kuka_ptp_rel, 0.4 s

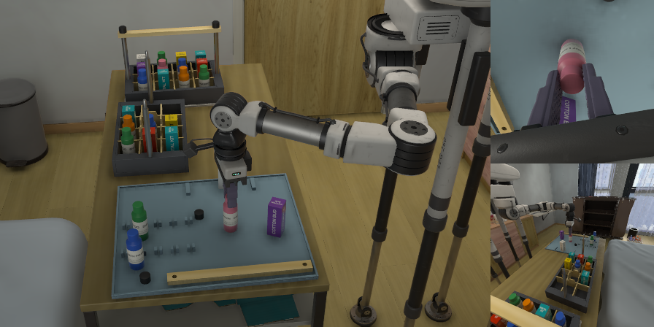R joints -84 90 86 111 -91 -93 144, 651 220 97, 0 0 -100, 14 -99 0, 23. Torso joints 635. Base. Camera 747 1297 959, -10 -81 -58, -99 12 0

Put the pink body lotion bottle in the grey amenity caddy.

PTP_REL {A1 0.18, A2 0.85, A3 -1.64, A4 -0.19, A5 -1.35, A6 -1.22, A7 -0.35}
GRIP(20.0)
